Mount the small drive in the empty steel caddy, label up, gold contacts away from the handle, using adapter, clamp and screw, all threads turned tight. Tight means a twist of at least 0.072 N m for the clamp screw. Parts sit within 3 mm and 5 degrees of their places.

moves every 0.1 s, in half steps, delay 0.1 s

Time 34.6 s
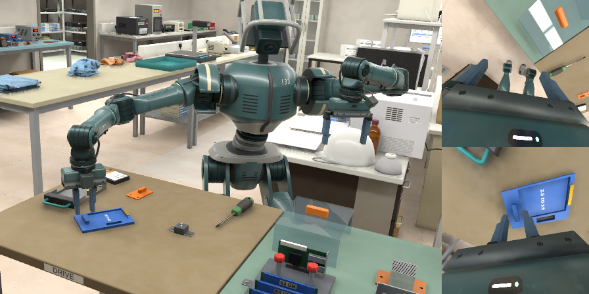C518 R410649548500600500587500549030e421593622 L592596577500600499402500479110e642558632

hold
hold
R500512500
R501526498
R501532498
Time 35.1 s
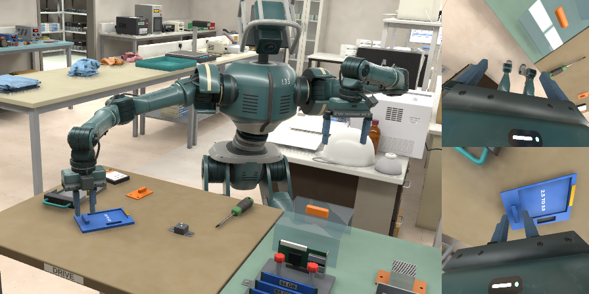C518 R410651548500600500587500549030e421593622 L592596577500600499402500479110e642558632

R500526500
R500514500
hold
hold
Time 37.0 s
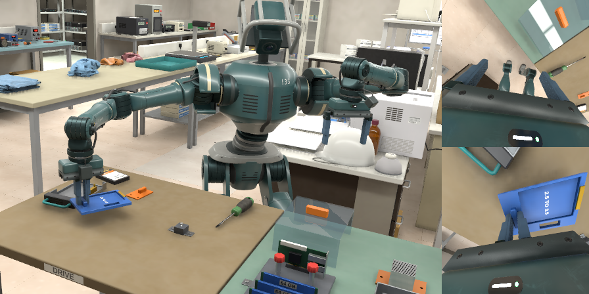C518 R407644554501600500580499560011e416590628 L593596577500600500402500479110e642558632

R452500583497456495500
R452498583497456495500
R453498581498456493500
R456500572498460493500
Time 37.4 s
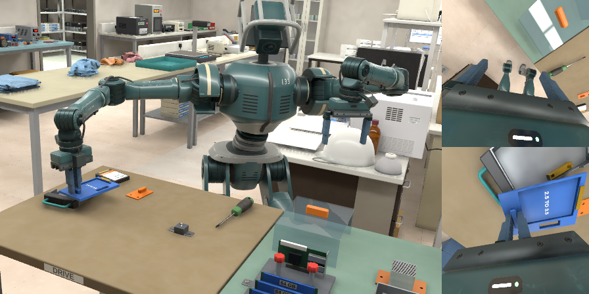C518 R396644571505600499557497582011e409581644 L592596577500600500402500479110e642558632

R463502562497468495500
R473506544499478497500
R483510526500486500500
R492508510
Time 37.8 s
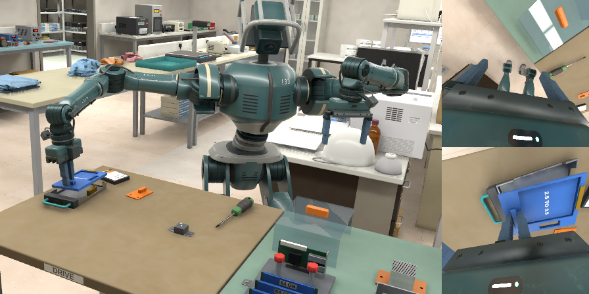C518 R388644585509600500536497593011e407574654 L592596577500600499402500479110e642558632

R499502504500498500500
hold
R500500500
hold
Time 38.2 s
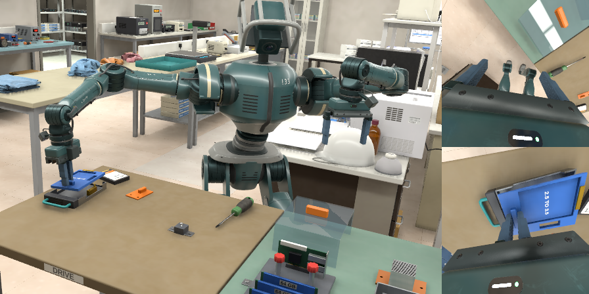C518 R387645586509600500533497594011e407573654 L592596577500600499402500479110e642558632

R501506498503500499500
R503512497503498499500
R503516497
R501516498
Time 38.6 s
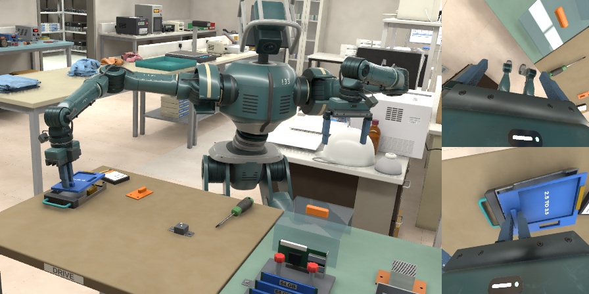C518 R388647585510600501533496594011e407574653 L592596577500600499402500479110e642558632

R499512497
R497510495
R495508496497500501500
R496506501497500503500
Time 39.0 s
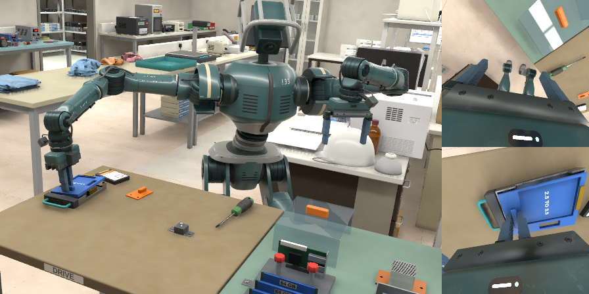C518 R387650585510600501533496594011e407575652 L592596577500600499402500479110e642558632

R497506501498500506500
R499506502499500508500
R502508501501500509500
R502512501501500509500
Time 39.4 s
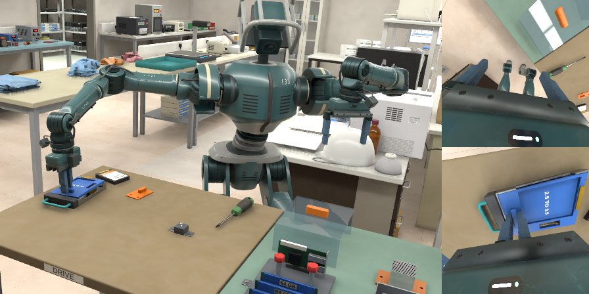C518 R387651585505600499533499594011e407574653 L592596577500600500402500479110e642558632

R502516501502500507500
R500516500
R500512500
R500508500
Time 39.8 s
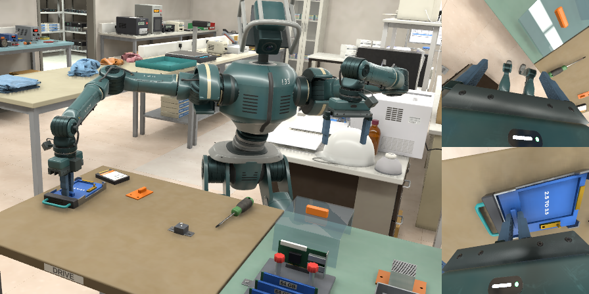C518 R387654585501600500533499594011e407575652 L592596577500600499402500479110e642558632

R500504500
R500502500
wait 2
R500502500500500500510
R500502500500500500508
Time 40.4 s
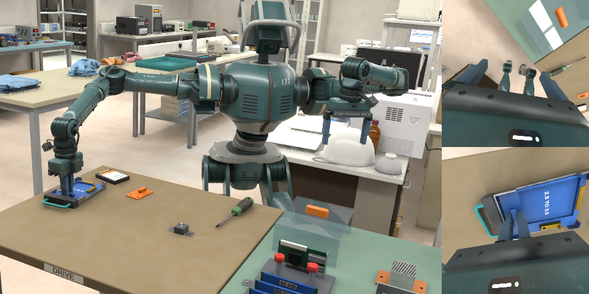C518 R387655585501600500533499594011e407575652 L592596577500600499402500479110e642558632

hold
hold
R502490501
R502470501
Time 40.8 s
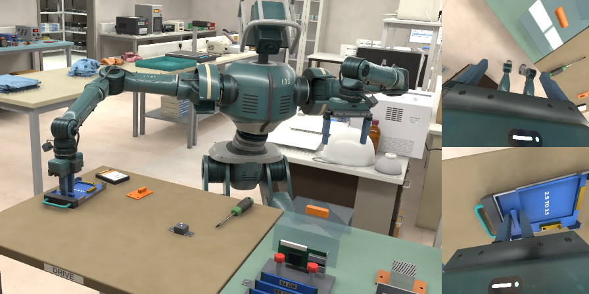C518 R387655585501600500533499594019e407575652 L592596577500600499402500479110e642558632

R512454516500504500500
R528452543500508500500e498462552
R544464565500512500540
R554482581500516500540
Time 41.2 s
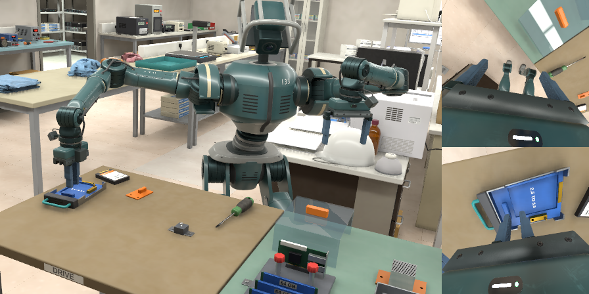C518 R391646591500600500536500593019e407570658 L592596577500600500402500479110e642558632

R560496587500518500540
R561500589500518500540
R561500589500516500540
R560500589500516500540e528456568
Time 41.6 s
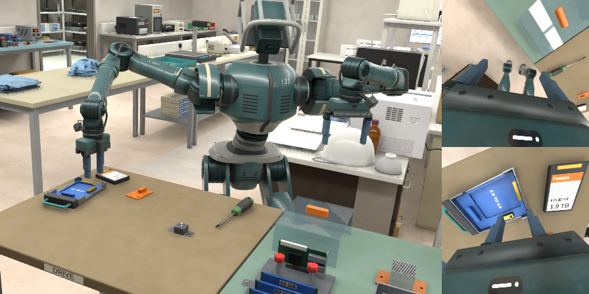C518 R404645609500600500548500588051e410558674 L592596577500600500402500479110e642558632

R557504584501516498532
R553508576501516498500
R540516559502512501500
R523522533
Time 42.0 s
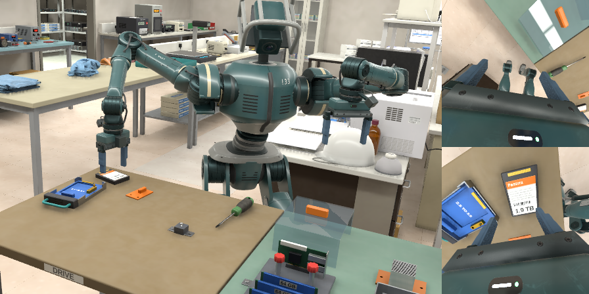C518 R415646627500600499558501581087e416549687 L592596577500600500402500479110e642558632

R508520513501502498500
R501512504
hold
R501500498
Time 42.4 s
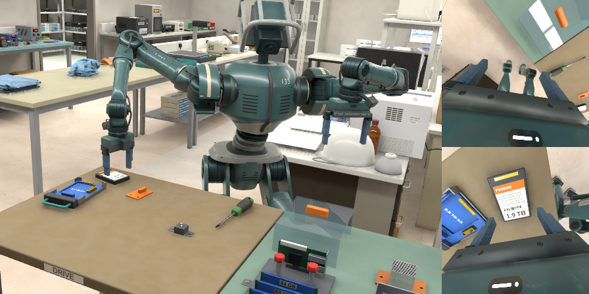C518 R417650630500600500559500580087e417548688 L592596577500600499402500480110e642558632

hold
R502508501
R503522499
R503532499
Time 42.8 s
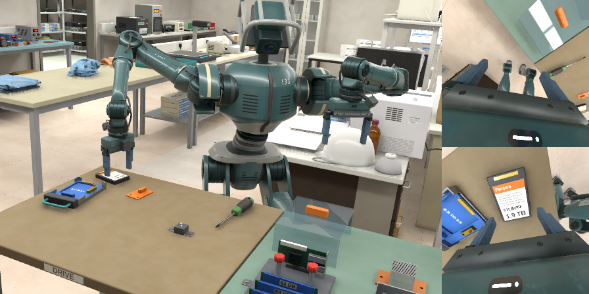C518 R418651629500600500559500580087e416548687 L592596577500600499402500480110e642558632

R503532499
R502522501
hold
hold
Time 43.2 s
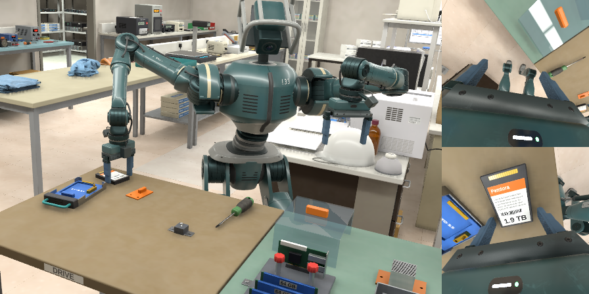C518 R418656629500600500559500580087e414550683 L592596577500600499402500479110e642558632

hold
R500500500500498500460
R500500500500498500460
R500500500500500500460
R500500500500500500460
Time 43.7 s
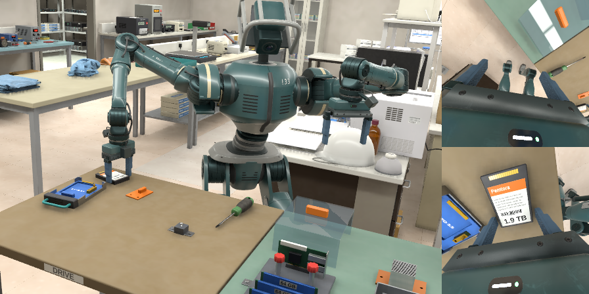C518 R418656629500600500559500581074e414550683 L592596577500600499402500479110e642558632

R500500500500500500460
R500500500500500500490
R500500500500500500490
R500500500500500500490
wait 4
R498482499
R497462497500504500500e510494520
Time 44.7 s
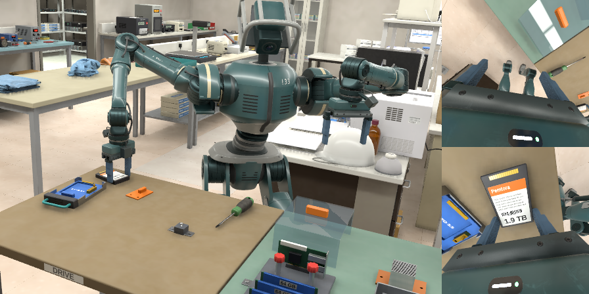C518 R418656629500600500559500581069e414550683 L592596577500600499402500479110e642558632

R488444486500516500500
R476440471500530500500
R455458450500552500500
R442484433500570500500
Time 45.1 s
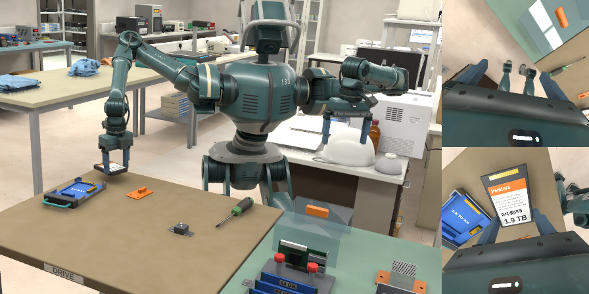C518 R415646626501600500568500574069e416548687 L592596577500600499402500479110e642558632

R436498425502578501500
R434500424502578501500
R436500427499578502500e477538440
R436500427499576502500e481544443
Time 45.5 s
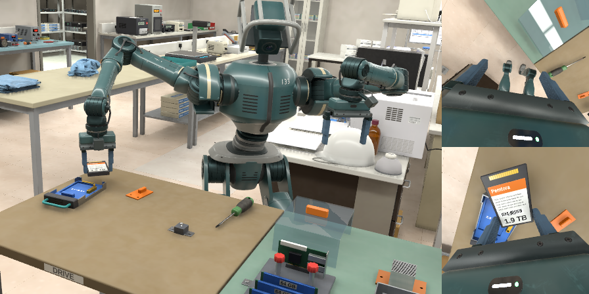C518 R402644611501600501596499528069e411553675 L592596577500600499402500480110e642558632

R442502433499570502500
R451506444500560500500
R468510462499540502500
R481512479499522502500
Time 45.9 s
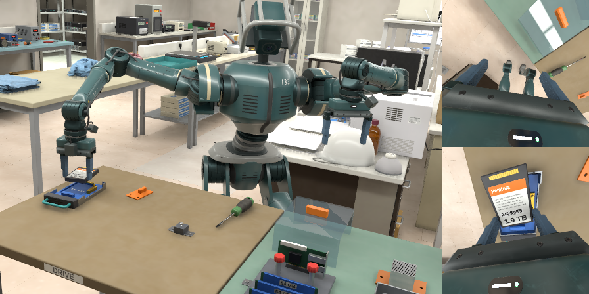C518 R390645597501600500597499477069e408562663 L592596577500600499402500479110e642558632

R492508493499510502500
hold
R500500500
hold
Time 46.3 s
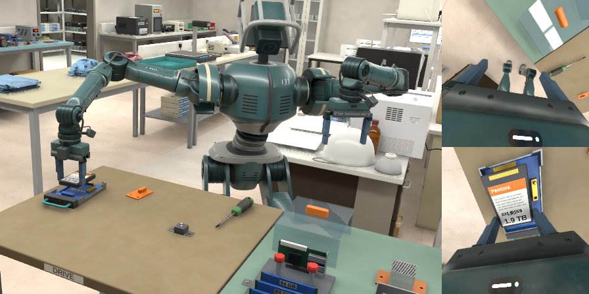C518 R388647594500600500594500467069e408564661 L592596577500600499402500479110e642558632

hold
R502508501
R502516501
R502524501
R499524502
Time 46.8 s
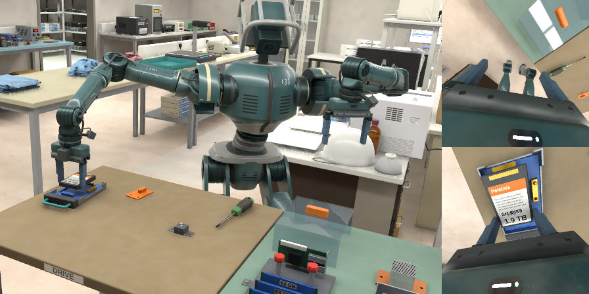C518 R388649594500600500594500467069e408565660 L592596577500600499402500479110e642558632

R499522502
R500516500
R502514501
R502510501
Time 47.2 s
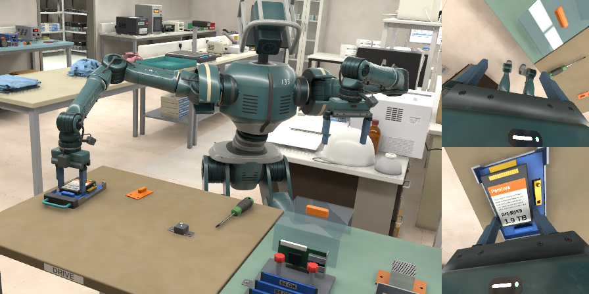C518 R388654594500600500594500467069e407566659 L592596577500600499402500480110e642558632

hold
hold
hold
R500502500501500498510
R500502500501500498509
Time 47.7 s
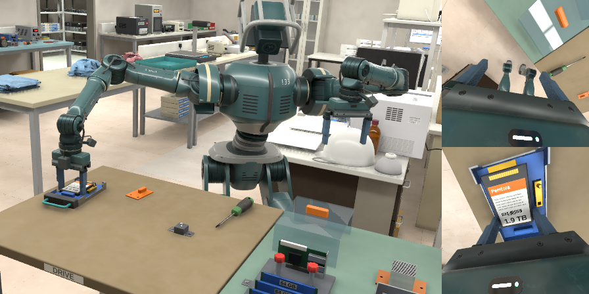C518 R388655594500600500594500467069e407567658 L592596577500600499402500480110e642558632

hold
hold
R500488500
R502468501
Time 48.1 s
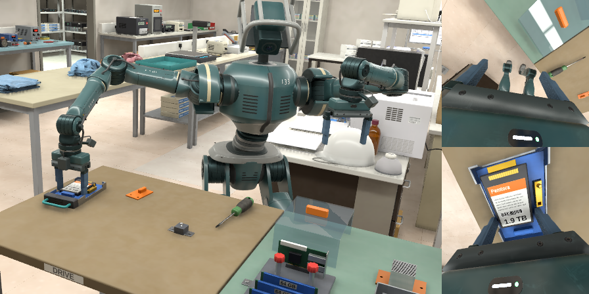C518 R388655594500600500594500467078e407567658 L592596577500600500402500479110e642558632

R522456505500502500500
R553454511500506500500
R580466518500510500460
R598484523500512500460e507470530
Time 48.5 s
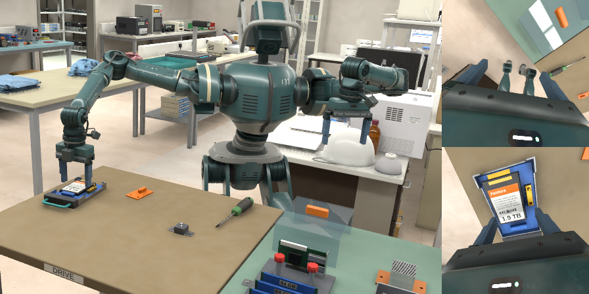C518 R393647595500600500594500465078e408562662 L592596577500600500402500479110e642558632

R603498525500512500460
R606500524500512500466
R606500524501512498500
R608500524501512498500
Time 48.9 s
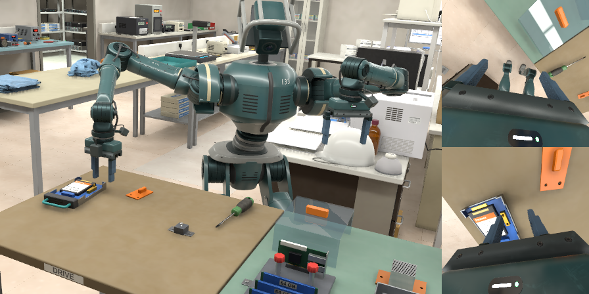C518 R414645600499600500590500457046e410556667 L592596577500600499402500479110e642558632

R601502524501512498500
R592508521500512500500
R570516517500510500500
R541524509
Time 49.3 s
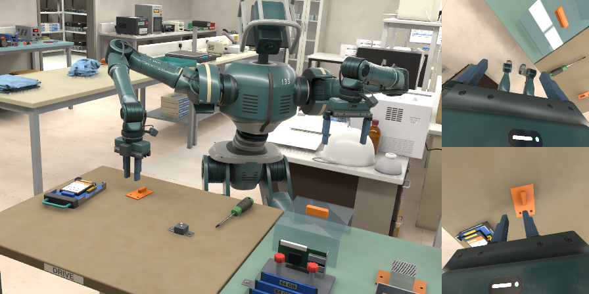C518 R436646606499600500586500450030e410555666 L592596577500600500402500479110e642558632

R516522503501502498500
R504512501
hold
hold
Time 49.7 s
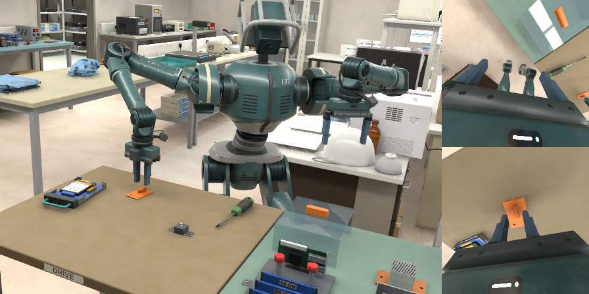C518 R441650607500600500585500447030e410557663 L592596577500600500402500480110e642558632

R502516501
R504532501
R504536501
R500530500
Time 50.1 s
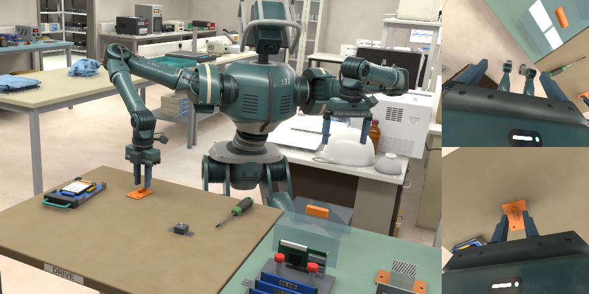C518 R442653607500600500585500448030e409558661 L592596577500600499402500479110e642558632

hold
R500504500
R500500500
R500500500500498500470
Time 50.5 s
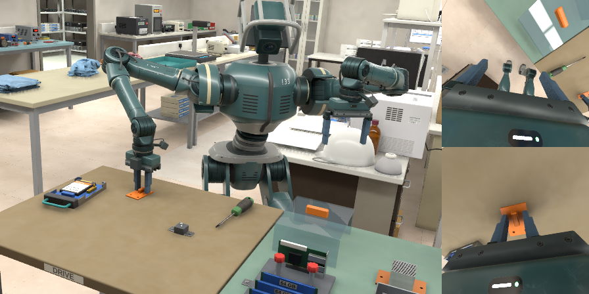C518 R442657607500600500585500447030e409560660 L592596577500600499402500479110e642558632

hold
hold
hold
hold
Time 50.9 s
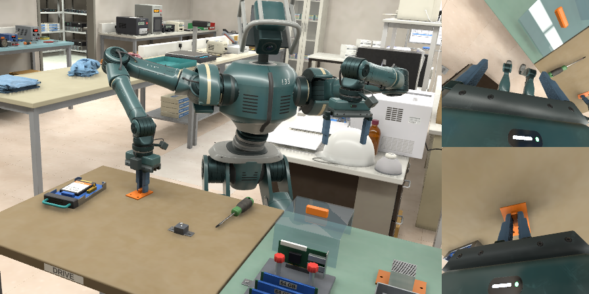C518 R442657607500600500586500448011e409560660 L592596577500600499402500479110e642558632

hold
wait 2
R500482500
R496460499500498500500e504486520
R480444498500480500500e506476533
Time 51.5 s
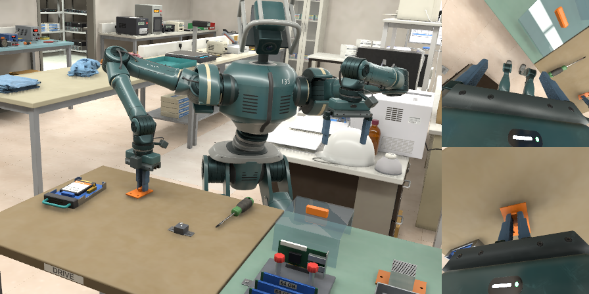C518 R442654607500600500586500448011e409559660 L592596577500600500402500479110e642558632

R461442496500460500500e509472539
R439462493500438500500
R425486492500420500500
R416498492500414500500
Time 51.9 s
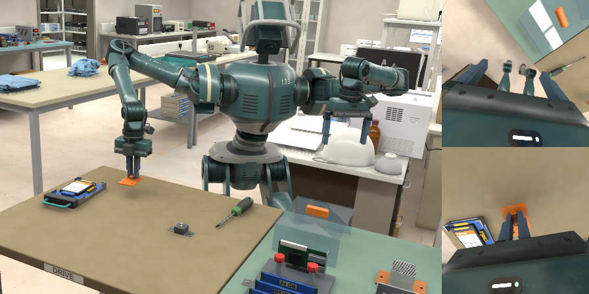C518 R432645606500600500598500480011e410554667 L592596577500600499402500479110e642558632

R416500492499412502500
R416500492499412502500
R418500492499410502500
R418500492500410500500e493522502
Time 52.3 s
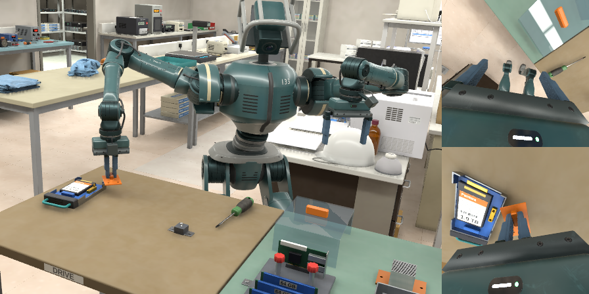C518 R414645604500600500591500542011e410554670 L592596577500600499402500479110e642558632

R418502492500412500500
R425502490499420502500
R435504494499430502500
R455508496499450502500
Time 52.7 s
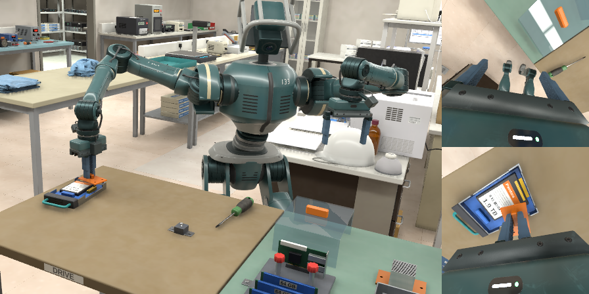C518 R398645602500600500551500586011e409559669 L592596577500600499402500479110e642558632

R473512498500470500500
R488508498500486500500
hold
hold
